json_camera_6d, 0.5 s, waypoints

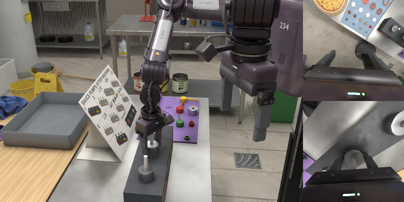R 0 164 1174, 2 90 44, -66 34 -67, 61. L 170 33 622, 2 90 44, -29 -42 86, 110. Base. Camera 1601, -2 -90 -44
{"right": {"position": [0.000, 0.164, 1.174], "rotation": [0.749, 0.280, -0.600, -0.662, 0.338, -0.669], "gripper": 0.061}, "left": {"position": [0.170, 0.033, 0.622], "rotation": [-0.956, 0.146, -0.255, -0.294, -0.415, 0.861], "gripper": 0.110}, "base": [0.000, 0.000, 0.000]}

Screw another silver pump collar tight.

{"right": {"position": [0.000, 0.163, 1.174], "rotation": [0.749, 0.280, -0.600, -0.662, 0.338, -0.669], "gripper": 0.045}, "left": {"position": [0.170, 0.033, 0.622], "rotation": [-0.956, 0.147, -0.255, -0.293, -0.414, 0.861], "gripper": 0.110}, "base": [0.000, 0.000, 0.000]}
